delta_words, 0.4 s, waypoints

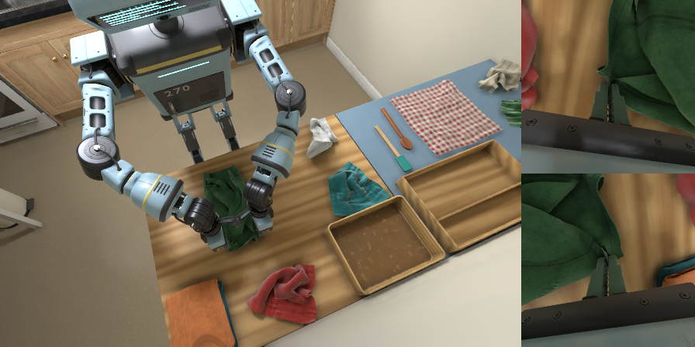R -163 863 184, 22 95 -22, 31 -29 -91, 4. L -45 867 228, -2 95 -31, -39 28 88, 4. Base. Camera 1704, -4 88 47, 100 5 0

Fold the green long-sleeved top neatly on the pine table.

R right 6 up 4 near 18 tipnear 8 cw 1 tipright 3 open 2 L right 8 up 6 near 18 tipnear 8 ccw 1 tipright 3 open 2 B500500500
